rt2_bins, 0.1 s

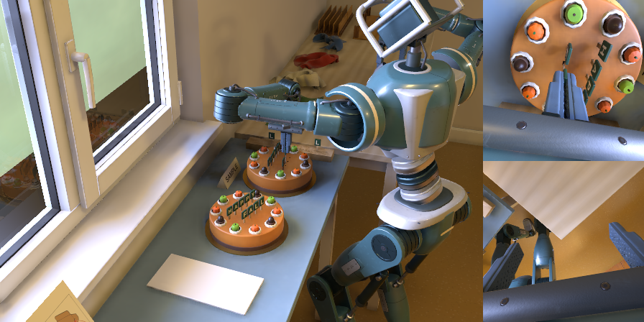R 338 -319 304, 0 0 -100, 0 -100 0, 110. L 356 156 123, 0 -1 -100, 85 53 0, 3. Base. Camera -860 1300 1070, 67 -53 -51, -62 -78 -1

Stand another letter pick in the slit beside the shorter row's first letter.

0 128 128 128 128 128 128 0 128 128 127 128 128 128 255 128 128 128
